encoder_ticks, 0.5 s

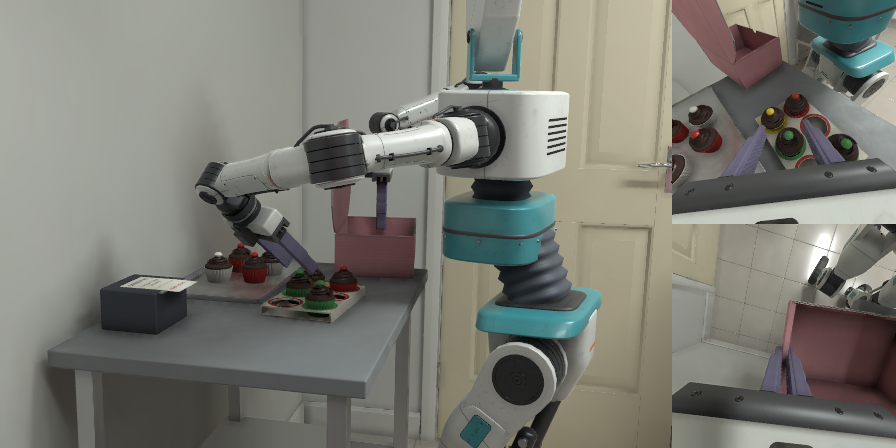R joints 117 50 -124 113 -79 72 -145, 423 -241 79, 1 0 -100, -36 93 0, 9. L joints 80 74 -92 94 -45 82 -99, 370 273 81, -25 -70 -67, -94 33 0, 68. Torso joints 333. Base. Camera -401 1574 418, 46 -87 -17, -88 -47 1
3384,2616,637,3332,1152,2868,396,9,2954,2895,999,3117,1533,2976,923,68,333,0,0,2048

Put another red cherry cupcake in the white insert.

3385,2616,638,3332,1154,2870,396,6,3076,2662,983,3031,1378,2989,1039,68,332,0,0,2048
